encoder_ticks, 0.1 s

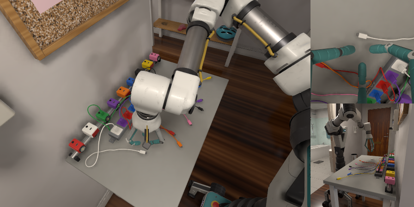R joints 119 30 -108 134 91 -75 103, 466 -15 113, 16 0 -99, 99 -1 16, 30, tips 0 -21 199, 19 10 199, -19 11 199. Torso joints 277. Base. Camera 277 201 681, 32 -53 -79, -88 -47 -4
3398,2386,824,3570,3087,1200,3215,30,0,-21,199,19,10,199,-19,11,199,277,0,0,2048

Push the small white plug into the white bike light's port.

3362,2382,793,3582,3019,1215,3247,30,0,-21,199,18,10,199,-18,10,199,277,0,0,2048
